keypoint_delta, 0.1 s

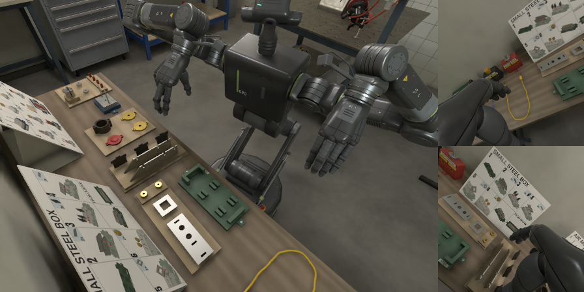R -109 466 591, 0 100 0, -59 0 -81, 96, tips 15 -10 123, 24 101 125, 6 104 125, -10 40 66, -21 39 61. L 263 440 385, 0 100 0, 60 0 80, 96, tips 15 12 123, 21 -106 124, 4 -106 125, -13 -107 122, -28 -104 102. Base. Camera 1598, 3 75 67, 100 -4 0

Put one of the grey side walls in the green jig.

R492517496477499488522500511t500515501i500488500m500488500r499500500l500500499 L500500500 B500500500
